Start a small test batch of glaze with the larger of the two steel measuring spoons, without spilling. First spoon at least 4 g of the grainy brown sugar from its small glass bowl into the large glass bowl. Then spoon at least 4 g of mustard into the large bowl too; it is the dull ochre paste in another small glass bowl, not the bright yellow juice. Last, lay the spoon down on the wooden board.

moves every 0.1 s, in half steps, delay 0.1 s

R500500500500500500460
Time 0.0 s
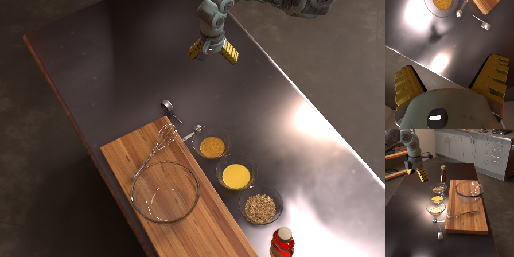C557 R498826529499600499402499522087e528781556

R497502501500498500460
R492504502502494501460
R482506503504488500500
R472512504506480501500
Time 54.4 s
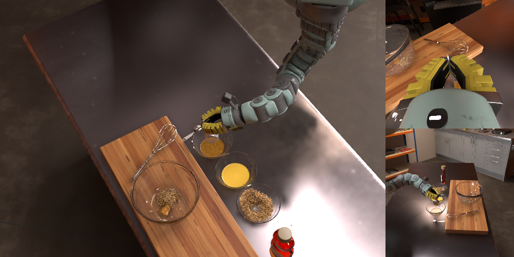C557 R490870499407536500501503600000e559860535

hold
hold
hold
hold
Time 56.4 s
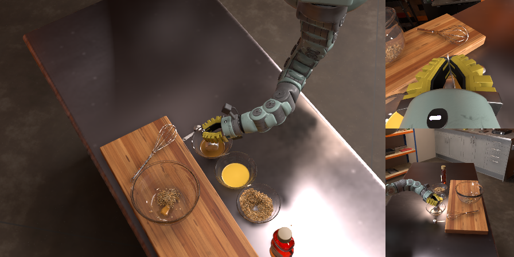C557 R490884498406535501501500600000e561864533

hold
hold
hold
hold
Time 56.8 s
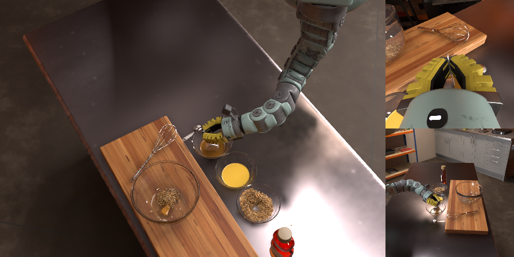C557 R490884498406535500500500600000e561865534

hold
hold
R499502502
hold
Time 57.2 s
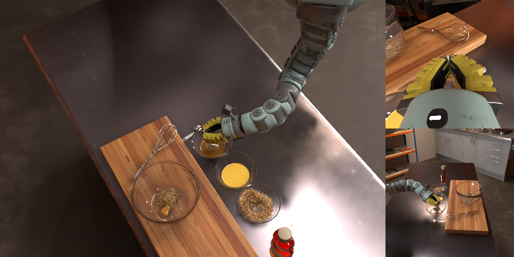C557 R490885498406535500500500600000e561865534

hold
R501500503
hold
hold
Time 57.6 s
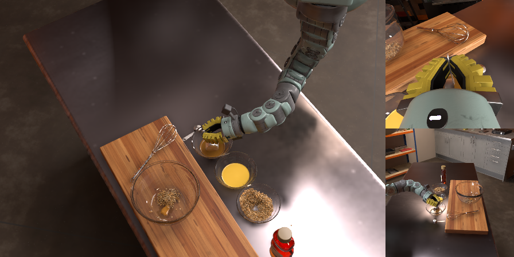C557 R490885499406535500500500600000e561865534

R499502502
hold
R501500503
R501500503
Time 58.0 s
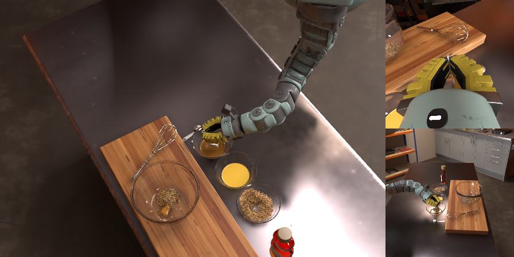C557 R490885499406535500500500600000e561865534

hold
hold
R501500503
hold
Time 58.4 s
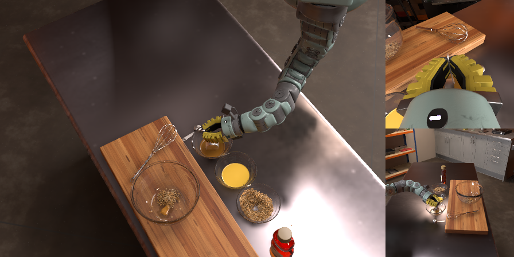C557 R490885499406535500500500600000e561865535

R501502503
R499502502
hold
R501500503
